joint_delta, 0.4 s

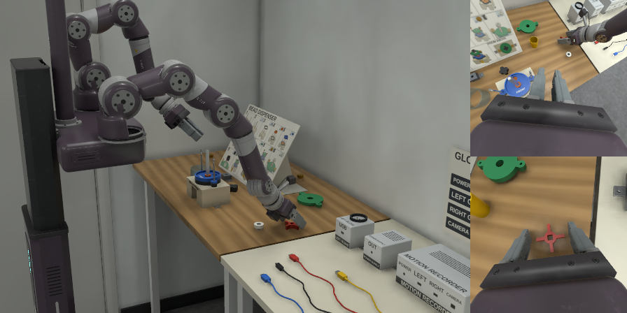R joints 5 74 40 46 143 27 16, 611 -178 24, 66 21 -72, 31 -95 0, 74. L joints 2 -16 78 108 135 41 9, 388 96 272, 60 -44 -67, -60 -80 0, 18. Torso joints 863. Base. Camera -287 -1708 803, 39 87 -30, 91 -41 0

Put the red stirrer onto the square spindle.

R500504500496502501498500 L500501500499500500500500 B500500500
